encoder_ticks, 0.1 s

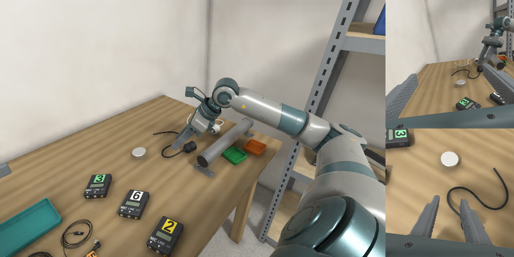R joints 21 73 -8 120 -98 73 1, 567 -420 889, 50 32 -80, 53 -85 0, 40. L joints 82 49 -85 105 -18 23 -79, 648 28 1044, 21 -98 -7, -98 -21 -1, 128. Torso joints 586. Camera 118 -63 1331, 60 -58 -56, -69 -72 0
2289,2875,1953,3411,928,2878,2057,40,2983,2604,1085,3242,1847,2305,1148,128,586

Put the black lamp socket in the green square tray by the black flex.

2290,2869,1947,3410,920,2877,2056,40,2983,2604,1085,3242,1847,2305,1149,128,586
